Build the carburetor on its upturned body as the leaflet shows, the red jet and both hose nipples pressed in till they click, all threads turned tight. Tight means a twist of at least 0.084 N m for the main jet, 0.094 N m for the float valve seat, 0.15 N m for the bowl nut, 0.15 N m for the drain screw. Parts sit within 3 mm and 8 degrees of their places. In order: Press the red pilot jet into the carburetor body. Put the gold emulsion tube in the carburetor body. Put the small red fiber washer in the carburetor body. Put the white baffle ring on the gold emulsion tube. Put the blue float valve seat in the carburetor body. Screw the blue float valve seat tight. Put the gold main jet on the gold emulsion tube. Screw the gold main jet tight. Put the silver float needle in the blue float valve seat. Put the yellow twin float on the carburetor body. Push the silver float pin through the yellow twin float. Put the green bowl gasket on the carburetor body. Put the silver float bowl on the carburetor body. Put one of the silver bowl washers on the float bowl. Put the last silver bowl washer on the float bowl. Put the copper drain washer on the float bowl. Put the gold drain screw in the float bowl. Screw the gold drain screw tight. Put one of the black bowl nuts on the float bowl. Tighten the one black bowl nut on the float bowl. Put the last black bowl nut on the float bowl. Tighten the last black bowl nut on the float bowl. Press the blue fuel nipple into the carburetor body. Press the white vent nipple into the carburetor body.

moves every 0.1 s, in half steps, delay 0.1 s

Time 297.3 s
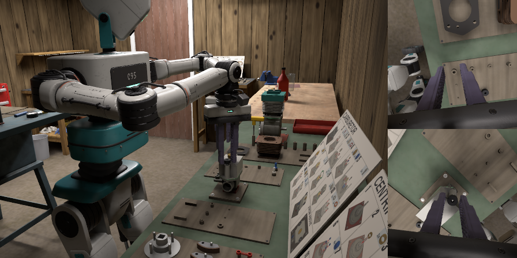C516 R527592473500600500410500456027e473538422 L530600548500600500593500464030e515529622

R500500500500390500500
R500498500500392500500
R500498500501392499500
R500500500501390499500
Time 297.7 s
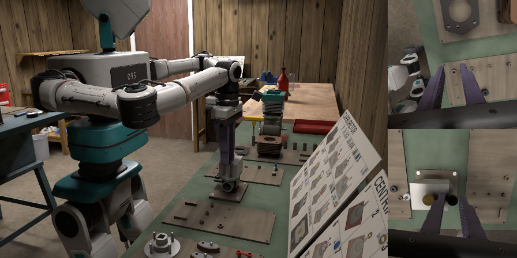C516 R527592473500600500472500404027e473537422 L530601548500600500593500464030e515529622

R500502500500390500500
R500500500500390500500
R500500500500390500500
R500500500500390500500
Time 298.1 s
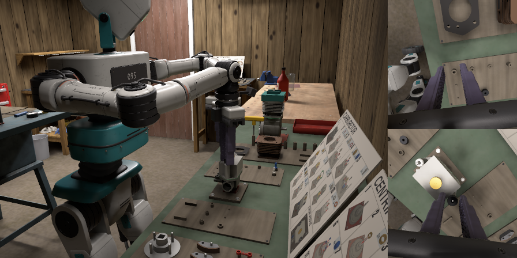C516 R527592473500600500552500414027e473536422 L530601548500600500593500464030e515529622

R500500500500390500500
R500500500500390500500
R500500500500392500500
R500500500500392500500
